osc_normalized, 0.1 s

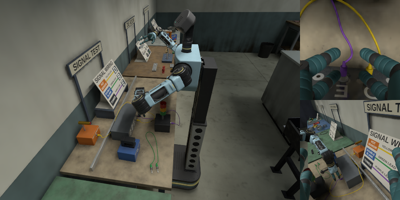R 398 -367 542, 37 92 -16, 89 -40 -21, 112, tips 19 -66 131, 19 66 131, -19 66 131, -19 -66 131. L 357 85 85, -2 -1 -100, -7 100 -1, 25, tips 19 21 131, 19 -21 131, -19 -22 131, -19 21 131. Base. Camera 99 1082 973, 15 -79 -59, -98 -17 -3

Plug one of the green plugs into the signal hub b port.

[0.000, 0.000, 0.000, 0.000, 0.000, 0.000, -1.00, 0.000, 0.000, 0.000, 0.000, 0.000, 0.000, 0.000, 0.000, 0.000, 0.000, 0.000, 0.000, -0.033, 0.133, 0.033, -0.014, -0.013, 0.153, 0.54, 0.000, 0.000, 0.000, 0.000, 0.000, 0.000, 0.000, 0.000, 0.000, 0.000, 0.000, 0.000, 0.000, 0.000, 0.000]
